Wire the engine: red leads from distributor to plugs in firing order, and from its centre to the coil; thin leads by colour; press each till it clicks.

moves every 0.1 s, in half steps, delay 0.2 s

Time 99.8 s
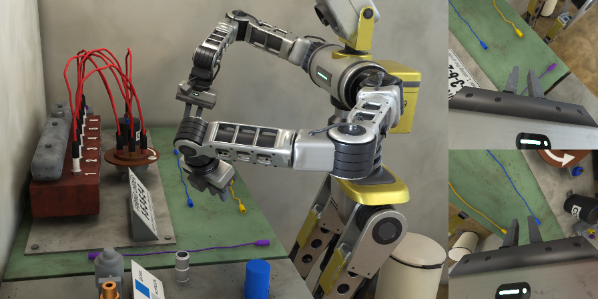C520 R478620614482598511403480515019e511551675 L503624508529581552575515435020e557577462

R514506522523480489500 L554534491489536501500
R515504520521480488500 L549536491489536501500
R513504519520482490500e495490484 L547536492489536503500
R511504518520482490500 L545536492489536503500
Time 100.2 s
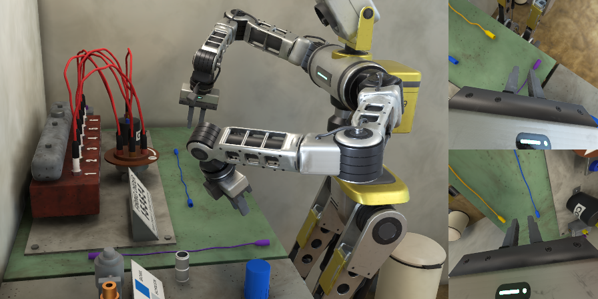C520 R481621619487596524401487498019e509550672 L515631506540585535554509416020e560578461

R511504516520482490500 L541534491489536501500
R510502514518484491500 L534530492489530501500
R507502511513488494500 L525522496493522502500
R506500506508492496500 L515512499496512501500
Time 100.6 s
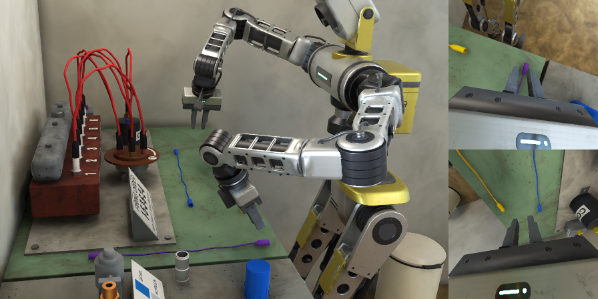C520 R483622623490592537401496483019e508548669 L524639504545588516530502404020e562579460

R503500503 L506506500498506499500
hold
hold
hold
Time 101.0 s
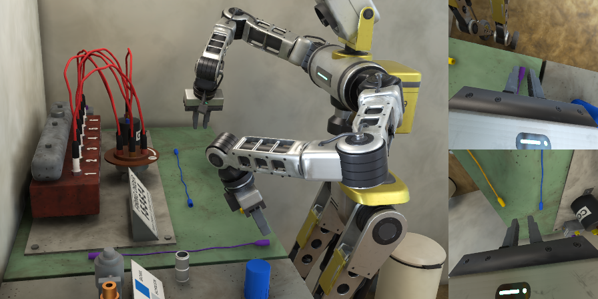C520 R484622624491591541402500478019e507548667 L527641503546588509521499402020e562580460

L500502500501500504500
L500508500499500510500
L501514498497502516500
L501520498496502518500
L501524498498502512500
